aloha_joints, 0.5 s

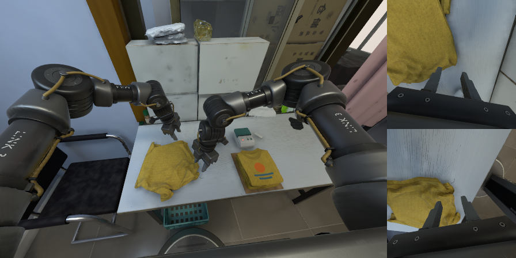R joints 98 16 -110 116 -61 3 69, 420 -66 121, -8 16 -98, -87 -50 -1, 44. L joints 100 6 -120 76 -50 14 53, 614 37 121, 10 -22 -97, 92 -36 17, 45. Torso joints 700. Base. Camera 131 -8 648, 70 -7 -71, -9 -100 0
[1.740, 0.109, -2.089, 1.332, -0.866, 0.251, 0.922, 0.41, 1.715, 0.272, -1.915, 2.016, -1.065, 0.051, 1.204, 0.40, 0.700, 0.000, 0.000, 0.000]

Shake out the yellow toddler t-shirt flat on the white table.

[1.722, 0.082, -2.091, 1.280, -0.848, 0.271, 0.879, 0.41, 1.707, 0.263, -1.919, 2.032, -1.069, 0.036, 1.212, 0.40, 0.700, 0.000, 0.000, 0.000]
